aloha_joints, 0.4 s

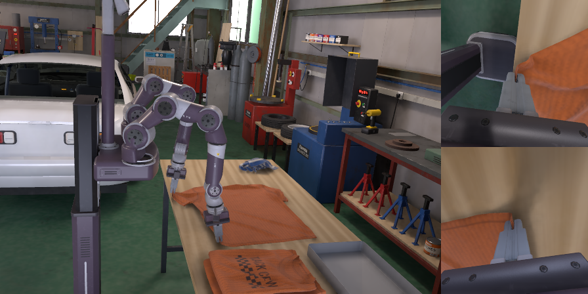R joints 20 42 46 92 -19 -11 -90, 381 -290 853, 18 0 -98, -98 1 -18, 3. L joints 7 30 63 96 -115 0 13, 256 213 860, -15 -2 -99, 99 -8 -15, 3. Torso joints 836. Base. Camera -19 -1736 1654, 24 93 -27, 97 -23 7
[0.130, 0.519, 1.100, 1.673, -2.001, -0.003, 0.220, 0.03, 0.347, 0.739, 0.811, 1.606, -0.331, -0.193, -1.579, 0.03, 0.836, 0.000, 0.000, 0.000]

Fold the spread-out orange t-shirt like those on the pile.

[0.137, 0.489, 1.137, 1.654, -2.161, 0.001, 0.372, 0.01, 0.347, 0.734, 0.810, 1.611, -0.333, -0.191, -1.578, 0.00, 0.834, 0.000, 0.000, 0.000]
